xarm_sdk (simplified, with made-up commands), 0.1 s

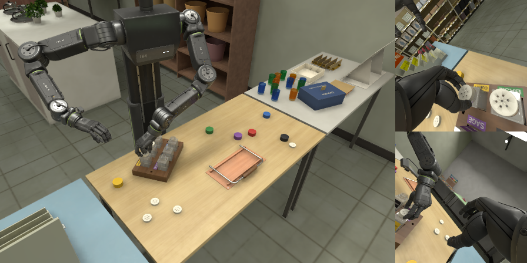R 399 -361 252, 39 32 -87, 66 56 50, 55, tips 13 6 105, 18 73 106, 3 73 105, -10 73 102, -23 75 92. L 398 -197 108, 0 0 -100, 1 100 0, 29, tips 13 -18 104, 20 -60 105, 6 -58 105, -9 -36 47, -18 -35 43. Base. Camera 1330 -464 970, -68 40 -61, 49 87 2
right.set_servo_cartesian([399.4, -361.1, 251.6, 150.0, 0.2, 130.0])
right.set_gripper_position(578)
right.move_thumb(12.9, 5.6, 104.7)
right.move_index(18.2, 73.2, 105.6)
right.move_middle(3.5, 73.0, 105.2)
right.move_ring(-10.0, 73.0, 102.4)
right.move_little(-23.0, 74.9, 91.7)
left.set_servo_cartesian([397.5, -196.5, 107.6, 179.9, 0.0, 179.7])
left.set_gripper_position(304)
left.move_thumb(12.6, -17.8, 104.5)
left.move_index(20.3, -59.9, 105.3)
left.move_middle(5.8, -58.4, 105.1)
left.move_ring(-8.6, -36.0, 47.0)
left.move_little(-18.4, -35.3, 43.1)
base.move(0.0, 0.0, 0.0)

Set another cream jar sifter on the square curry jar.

right.set_servo_cartesian([399.3, -361.1, 251.7, 150.0, 0.2, 130.0])
right.set_gripper_position(582)
right.move_thumb(12.9, 5.7, 104.8)
right.move_index(18.2, 73.0, 105.6)
right.move_middle(3.4, 72.8, 105.2)
right.move_ring(-10.0, 72.8, 102.4)
right.move_little(-22.9, 74.9, 91.9)
left.set_servo_cartesian([397.5, -196.6, 107.7, 179.9, 0.0, 179.7])
left.set_gripper_position(317)
left.move_thumb(12.6, -16.8, 104.5)
left.move_index(20.3, -60.9, 105.3)
left.move_middle(5.8, -59.4, 105.1)
left.move_ring(-9.1, -35.5, 47.2)
left.move_little(-18.1, -35.3, 43.2)
base.move(0.0, 0.1, 0.0)
